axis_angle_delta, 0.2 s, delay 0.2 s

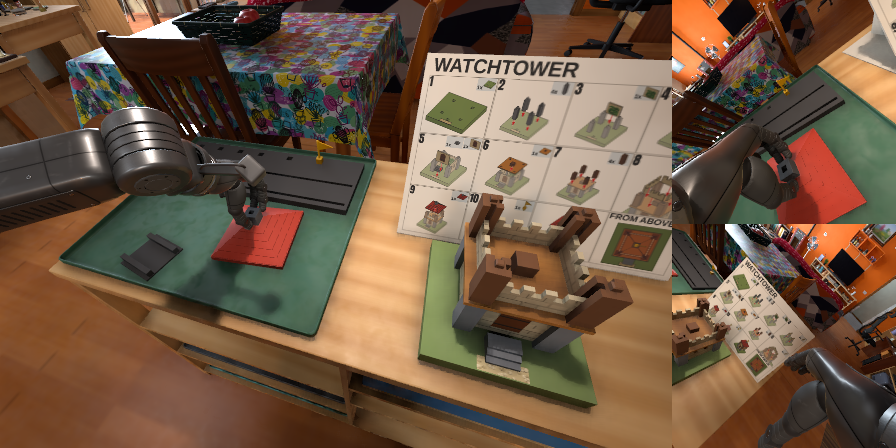R 429 -431 307, 0 0 -100, 98 22 0, 96, tips 15 -12 123, 21 106 124, 4 106 125, -13 107 122, -28 104 102. L 568 244 68, 0 1 -100, -100 3 0, 30, tips 15 -24 124, 24 -68 126, 6 -70 125, -10 -40 66, -21 -39 59. Base. Camera 249 15 422, 65 16 -74, 17 -98 -6

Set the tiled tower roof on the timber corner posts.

right thumb: 0.0 0.0 0.0
left position: 0.0 0.0 0.0; gripper: 0.6; thumb: 0.1 -1.3 -0.2; index: -0.1 1.1 -0.2; middle: 0.0 0.8 -0.1; ring: 0.0 0.0 -0.2; little: -0.1 0.0 0.0
base: 0.0 0.0 0.0
